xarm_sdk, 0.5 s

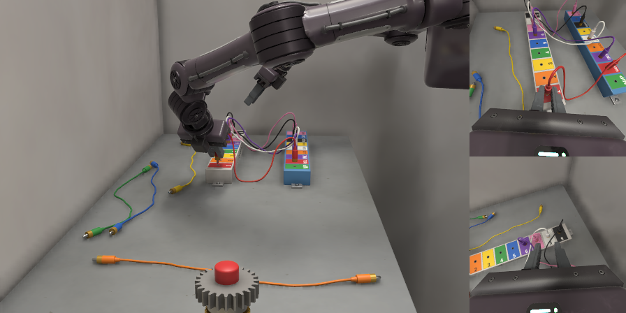R 647 -199 151, 61 5 -79, 9 -100 1, 27. L 605 97 74, 7 -71 -70, -100 -9 0, 13. Base. Camera -12 1230 437, 43 -86 -28, -90 -44 -1
right.set_servo_cartesian([647.2, -199.4, 151.3, 179.6, -37.9, 5.2])
right.set_gripper_position(207)
left.set_servo_cartesian([605.1, 97.0, 73.5, -179.9, -45.9, -84.8])
left.set_gripper_position(99)
base.move(0.0, 0.0, 0.0)

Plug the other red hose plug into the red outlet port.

right.set_servo_cartesian([646.9, -199.5, 151.5, 179.6, -37.9, 5.2])
left.set_servo_cartesian([604.3, 98.6, 61.4, -179.9, -45.9, -84.7])
left.set_gripper_position(0)
base.move(0.2, -0.1, 0.0)
